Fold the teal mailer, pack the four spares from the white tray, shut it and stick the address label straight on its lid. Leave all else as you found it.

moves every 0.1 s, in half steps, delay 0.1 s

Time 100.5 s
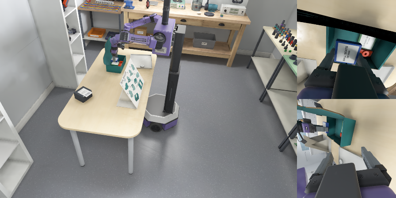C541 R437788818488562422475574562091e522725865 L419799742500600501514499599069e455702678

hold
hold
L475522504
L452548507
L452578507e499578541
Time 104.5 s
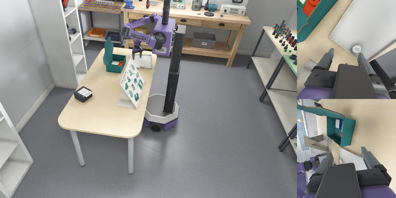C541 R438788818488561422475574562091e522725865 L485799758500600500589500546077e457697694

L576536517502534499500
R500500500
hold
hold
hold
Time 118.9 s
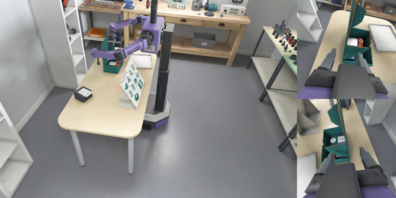C541 R400775791487563424401500516092e484727863 L389781722511562577599500486066e448719633

R481384502545524496500e482414506 L421554503483500501500
R478388462551528493500 L424568542481500502500
R477398432551528491500 L436576568480498503500
R477406412550530489500 L453582580480498503500
R475418400550530486500 L472586585478498504500e458534599
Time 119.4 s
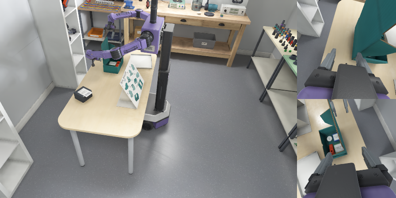C541 R395754785480585451406497533094e475709860 L375794729510571569599499486066e437724650

R470428394550530486500e402402374 L490586589478498504500
R462444390549528485500 L510588588478498504500
R456460388548528483500 L522582584481498505500
R450482387545528480500 L522558561487498503500
R448496391542528480500 L514532535
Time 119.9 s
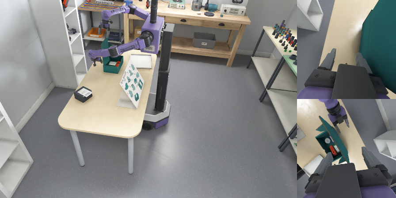C541 R387743763485598486413494550094e456691828 L376810745508580559599500487066e432729666

R460504417532520485500
L502504503
hold
hold
hold
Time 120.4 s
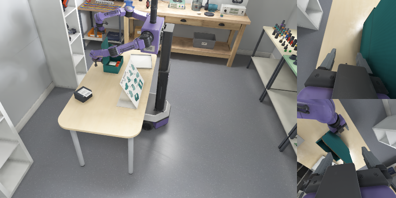C541 R382743752492600501418492556094e452690805 L377812746508581559599500487066e431730668

hold
R491514495500502500500
R484526492e494526482
R484534495
R494530499
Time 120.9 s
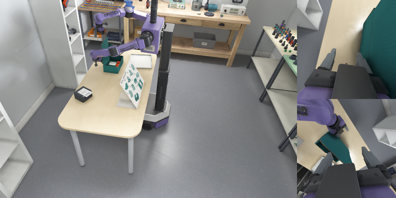C541 R381746752491600501418492557094e452692804 L377812747508581559599500487066e431730668

R525522496
R562516492501500502500
R600526485503496508500e513466579
R624538480504492515500e519464586 L501502502
R621550477507482515500e517476571 L504516505
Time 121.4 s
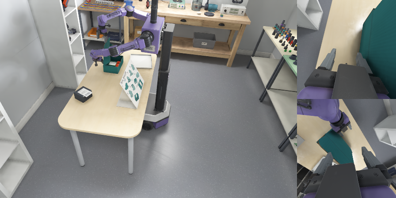C541 R393749750488599501418490556094e453689813 L378811747507581559599500487066e431730668

R603560476507472512500e509494544 L509532505
R580576476508464504500 L513544507500502500500
R563592476507460499500 L515546509
R547606479507460492500e484554492 L512532509
R534616481505464486500e482570486
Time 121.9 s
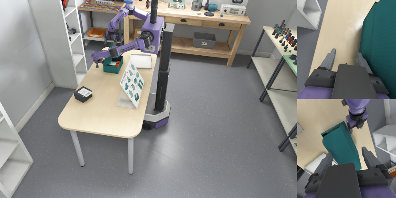C541 R410763745485599502408486535094e453691818 L380819749508581558599500486066e432733669

R527620489501480482500e482576484
R528620496498498478500e487572487
R529612505496520485500e493556498
R530602512498534497500e496544501
R525586516499542511500
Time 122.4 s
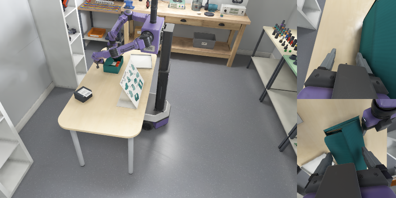C541 R416786744497600500407497535094e451705816 L380819749508581558599500487066e432733670

R521572517501542524500
R512558516500536526500
R507548512500528523500
R509540508498518520500
R512534503499510518500
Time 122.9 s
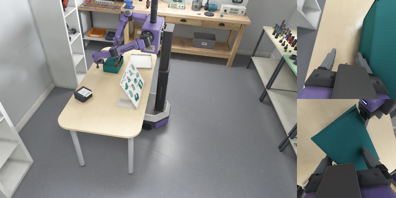C541 R419798746481598503418483555094e451705816 L381819749508581558599500486065e432733670

R511524501500504513500
hold
hold
hold
hold
R514506502496506485500e500518510 L491496502500500500478
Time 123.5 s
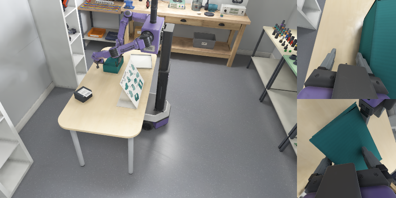C541 R421801746475597504420478556094e451705815 L381819749508581558599500487066e432733670

R524512502495508471500 L484488502
R526520500494508459500 L477458493
R520528500491506456500 L471432479498500501500
R512532499491504459500 L470430458491496515500
R509530498492502463500 L475448441485492527500e501438433
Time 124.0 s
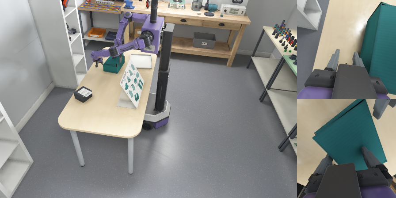C541 R424803746492600502420492559094e451709816 L377814748508581558599500487044e431731669

R504520499 L476468427481490538500e509438424
R503506500497500487500 L475476423479490542500e513440432
R503480500 L471482421479490544500
R499454506e501478514 L469488421479492544500
R480440536500500500500e506466541 L466490417480496546500
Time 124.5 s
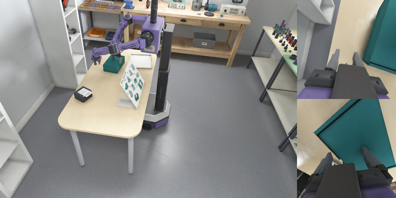C541 R425805746508600499420507560094e451713817 L371806732481587546596526492044e433715654

R458444576501500504500e514468563 L466490410480500546500
R440462608502500509500e519476576 L465490406483506546500
R432478624502500509500e524484580 L465492403482510545500
R427488631500500510500e527490578 L464494396482516542500
R430492625502500509500e529500573 L467492389481522540500
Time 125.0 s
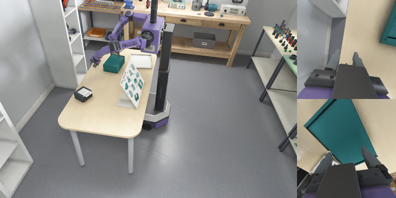C541 R415796763504600499420504560094e455708831 L364804714455581536583553485044e438710645

R452494591 L475490383483528536500
R474496551 L485490383485534532500
R492502519501500502500 L493490394487536525500
R498500504 L495488402490534520500
L497484406489532516500
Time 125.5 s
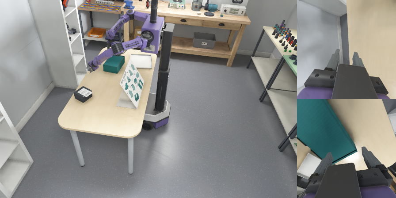C541 R408795778501600500420501560094e457709837 L360803694445574538565567465044e443706638

L502480395490536513500
L515476382492542509500
L528476374494546505500
L539476368497544502500e513492485
L545480366498540501500e512506480
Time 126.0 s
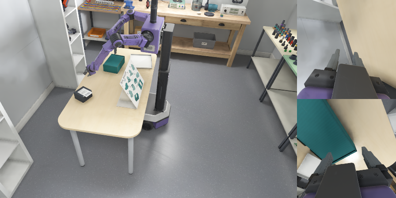C541 R408795778500600500420500560094e458708837 L362798670451571550544570444044e441692644

L550482365503532500500e509514483
L552486365506520501500e509518483
L554492367508508501500e510528477
L554498367512494506500e522536460
L554506367513484507500e537540446
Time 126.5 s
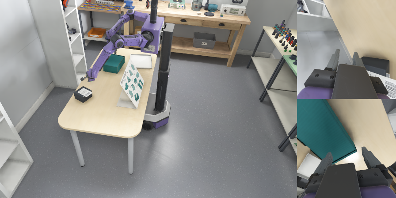C541 R408795778500600500420500560094e458709837 L372795642459569559534572439044e443696640

L552514371516472511500
L548522379517462512500
L538530392518456514500
L526536404518454514500
L512542415520454512500
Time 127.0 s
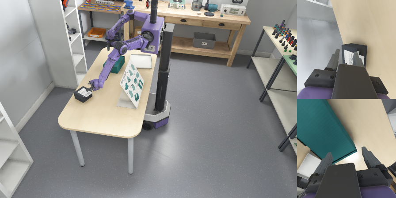C541 R408795778500600500420500560094e458709837 L381797619444560557539580454044e451703629

L501544426519458511500
L496534450512470509500
hold
L498506491501492502500
hold
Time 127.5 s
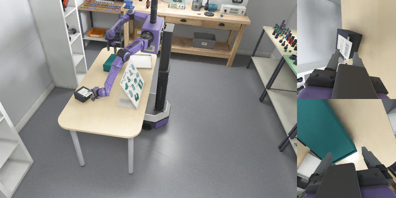C541 R408795778500600500420500560094e458709837 L382805606427550547542587473044e456715625

hold
R500500500500500500460 L497500502
R500500500500500500460 L481506512
R500500500500500500460 L466510521500498500500
R500500500500500500460 L466510521
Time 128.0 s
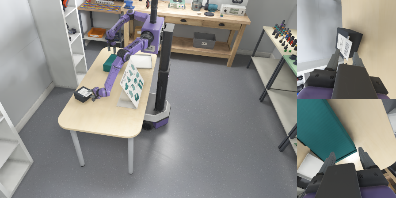C541 R408795778500600500420500560050e458709837 L380805606427550546542587474044e455716626

R498500501500500500460
R500500500500500500479
hold
hold
hold
